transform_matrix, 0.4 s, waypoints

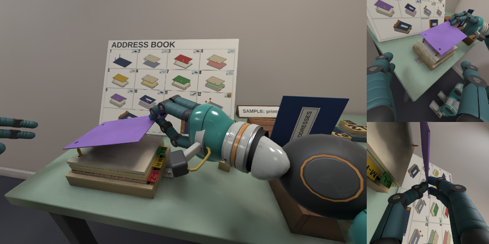R 443 83 115, 58 81 -7, -5 12 99, 0, tips 0 -6 144, 12 6 146, -12 6 146. L 362 315 106, 52 -73 -43, -71 -66 26, 126, tips 0 75 145, 12 -74 147, -12 -74 147. Base. Head 6 27. Camera 197 10 233, 89 10 -45, 11 -99 0
right matrix: -0.812 -0.051 0.581 0.443 0.573 0.122 0.811 0.083 -0.113 0.991 -0.070 0.115; gripper: 0.000; thumb: 0.000 -0.006 0.144; index: 0.012 0.006 0.146; middle: -0.012 0.006 0.146
left matrix: 0.480 -0.706 0.521 0.362 -0.169 -0.657 -0.735 0.315 0.861 0.265 -0.435 0.106; gripper: 0.126; thumb: 0.000 0.075 0.145; index: 0.012 -0.074 0.147; middle: -0.012 -0.074 0.147
base: 0.000 0.000 0.000
head: 0.111 0.466

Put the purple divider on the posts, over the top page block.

right matrix: -0.817 -0.053 0.575 0.443 0.566 0.121 0.815 0.083 -0.112 0.991 -0.069 0.097; thumb: 0.000 0.022 0.125; index: 0.012 -0.019 0.131; middle: -0.012 -0.018 0.132
